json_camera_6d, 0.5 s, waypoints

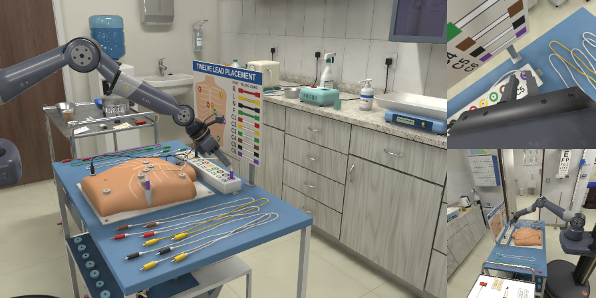R 7 43 1298, 62 70 36, 21 29 -93, 21. Base. Camera 563, -1 -95 -32
{"arm": {"position": [0.007, 0.043, 1.298], "rotation": [0.758, -0.651, -0.033, 0.212, 0.294, -0.932], "gripper": 0.021}, "base": [0.000, 0.000, 0.000]}

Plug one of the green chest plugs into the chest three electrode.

{"arm": {"position": [-0.044, -0.060, 1.310], "rotation": [0.531, -0.713, 0.457, 0.537, -0.134, -0.833], "gripper": 0.021}, "base": [0.000, 0.000, 0.000]}
